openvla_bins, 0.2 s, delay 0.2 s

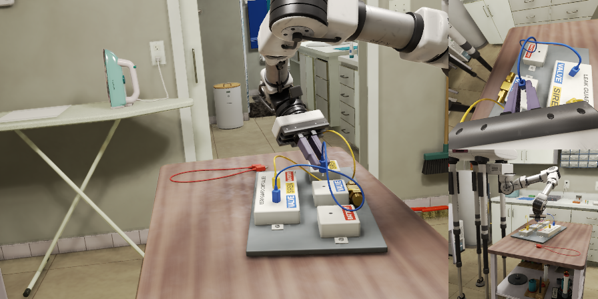R 200 26 1018, 35 77 -53, -92 18 -34, 12. Base. Camera 420, -9 -96 -27

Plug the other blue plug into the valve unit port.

129 134 129 128 128 128 1 128 128 128
